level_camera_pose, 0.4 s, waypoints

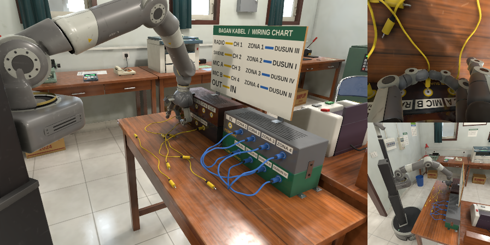R -10 463 1163, -5 99 11, -49 -12 87, 0, tips 0 -13 157, 30 99 175, 0 10 159, -30 95 176. Base. Camera 494, 0 37 93, 100 0 0
R497616541495599511451488587000t500500500i500500500m500500500r500500500 B500500500

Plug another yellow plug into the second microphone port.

R499615542495599512451487586000t500507496m500488493
